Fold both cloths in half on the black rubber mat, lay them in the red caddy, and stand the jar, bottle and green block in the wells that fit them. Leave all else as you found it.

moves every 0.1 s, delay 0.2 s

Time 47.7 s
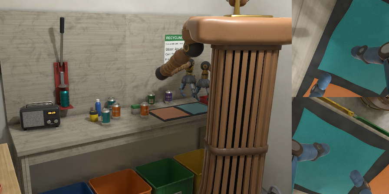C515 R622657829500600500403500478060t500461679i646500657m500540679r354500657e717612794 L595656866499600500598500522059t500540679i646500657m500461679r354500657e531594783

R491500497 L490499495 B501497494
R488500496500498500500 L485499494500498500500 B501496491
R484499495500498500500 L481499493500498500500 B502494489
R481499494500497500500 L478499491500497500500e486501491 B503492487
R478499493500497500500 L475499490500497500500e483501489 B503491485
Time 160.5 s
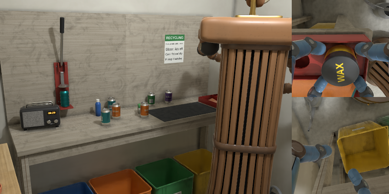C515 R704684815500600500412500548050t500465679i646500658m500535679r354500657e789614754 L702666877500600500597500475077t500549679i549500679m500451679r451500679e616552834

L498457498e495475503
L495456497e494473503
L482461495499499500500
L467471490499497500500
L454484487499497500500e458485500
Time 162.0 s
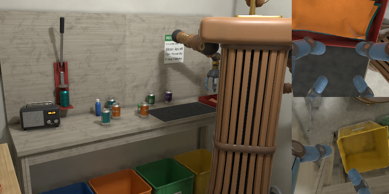C515 R704684815500600500412500548050t500465679i646500658m500535679r354500657e789614754 L645642860501600498599499487081t500551679i550500679m500450679r450500679e555526824

L447499483499496501500e461494475
L447500483498497500500e464494474
L447500484498497500500e465493472
L448499484499497500500e466494470
L448499483499497501500e468494469
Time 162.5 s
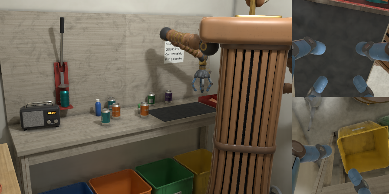C515 R704684815500600500412500548050t500465679i646500658m500535679r354500657e789614754 L616642852502600496600498493081t500551679i550500679m500450679r450500679e532521808

L448499483499496501500e469494467
L448499483499496501500e471494466
L448499483499497500500e475494466
L448500483499497500500e477495466
L448499483499497501500e479495466
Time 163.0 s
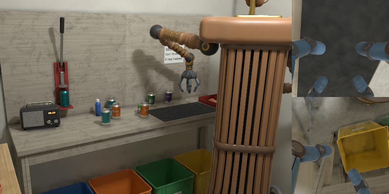C515 R704684815500600500412500548050t500465679i646500658m500535679r354500657e788614754 L586642843502600495600498500081t500551679i550500679m500450679r450500679e515516788

L448499484499497501500e481494466
L449499483499496501500e483495466
L449499483499496501500e485497467
L448499483499497500500e487497468
L448499483499497500500
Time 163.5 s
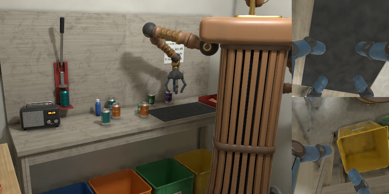C515 R704684815500600500412500548050t500465679i646500658m500535679r354500657e788614754 L560642836502600494600498505081t500551679i550500679m500450679r450500679e505513771

L449499483499497501500
L449499482499497501500
L449499482499496501500e493500474
L449499482499496501500e495498477
L449499482499497501500e495501477
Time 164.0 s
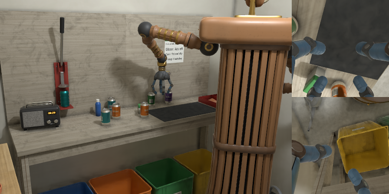C515 R704684815500600500412500548050t500465679i646500658m500535679r354500657e789614754 L528642826502600492599499512081t500551679i550500679m500450679r450500679e497512748

L448499482499497501500e495505478
L449500482499497500500e496505481
L453504483499497501500
L467515487500497501500
L482526492
